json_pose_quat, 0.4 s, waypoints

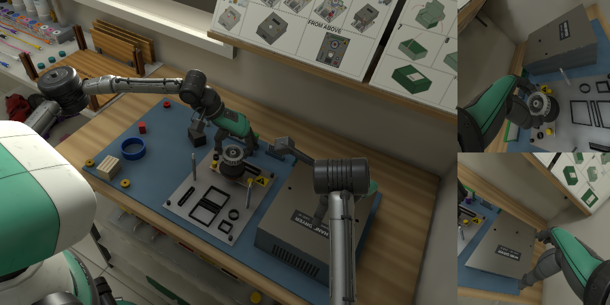R 582 -208 259, 0 -1 -100, 98 19 0, 96, tips 15 -12 123, 21 106 124, 4 106 125, -13 107 122, -28 104 102. L 586 93 135, -1 0 -100, -76 65 1, 49, tips 15 -12 124, 24 -76 125, 6 -76 125, -10 -43 56, -22 -42 51. Base. Camera 179 -357 811, 44 50 -75, 78 -62 4
{"right": {"position": [0.582, -0.208, 0.259], "rotation": [0.003, 0.637, 0.771, -0.003], "gripper": 0.096, "thumb": [0.015, -0.012, 0.123], "index": [0.021, 0.106, 0.124], "middle": [0.004, 0.106, 0.125], "ring": [-0.013, 0.107, 0.122], "little": [-0.028, 0.104, 0.102]}, "left": {"position": [0.586, 0.093, 0.135], "rotation": [0.004, 0.419, -0.908, -0.003], "gripper": 0.049, "thumb": [0.015, -0.012, 0.124], "index": [0.024, -0.076, 0.125], "middle": [0.006, -0.076, 0.125], "ring": [-0.010, -0.043, 0.056], "little": [-0.022, -0.042, 0.051]}, "base": [0.000, 0.000, 0.000]}

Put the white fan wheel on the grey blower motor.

{"right": {"position": [0.582, -0.207, 0.258], "rotation": [0.010, 0.640, 0.768, 0.000]}, "left": {"position": [0.586, 0.094, 0.130], "rotation": [0.002, 0.419, -0.908, -0.001], "gripper": 0.034, "thumb": [0.015, -0.028, 0.123], "index": [0.023, -0.069, 0.124], "middle": [0.006, -0.068, 0.123], "little": [-0.021, -0.041, 0.051]}}
